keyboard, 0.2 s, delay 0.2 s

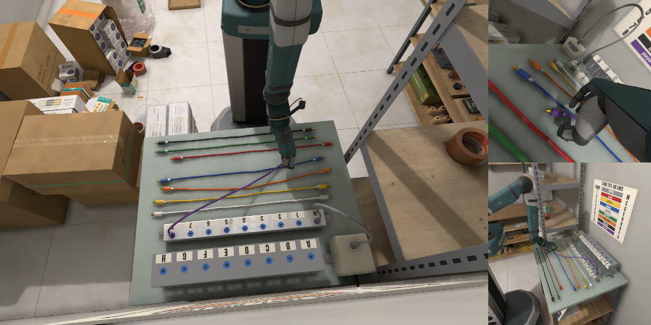R 117 812 402, 2 100 -10, 18 -10 -98, 10, tips 17 29 106, 18 65 107, 6 44 74. Base. Camera 827, -3 90 44, 100 3 0

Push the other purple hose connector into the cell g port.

> f5 s1
